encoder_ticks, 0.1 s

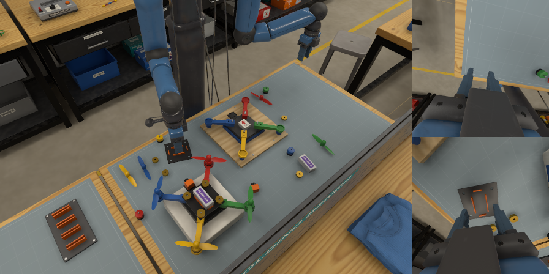R joints 12 -12 114 0 -102 -89, 352 -275 856, 0 0 -100, 97 -23 0, 58. L joints 67 -9 121 0 -112 -57, 191 480 910, 0 0 -100, 18 -98 0, 33. Torso joints 748. Base. Camera 984 -478 1720, -55 29 -78, 47 88 0
2189,1910,3346,2049,887,1031,58,2814,1944,3428,2048,771,1399,33,748,0,0,2048

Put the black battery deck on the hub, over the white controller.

2188,1910,3336,2048,898,1032,58,2813,1944,3428,2047,772,1400,33,748,0,0,2048
